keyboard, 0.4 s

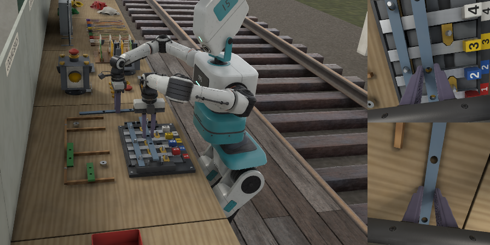R -283 940 2001, 0 100 -1, -30 1 96, 24. L -95 879 1629, 0 100 0, 97 0 24, 24. Base. Camera 953, 3 44 90, 100 -7 0

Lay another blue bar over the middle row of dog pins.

R> x24 L> f23 x24
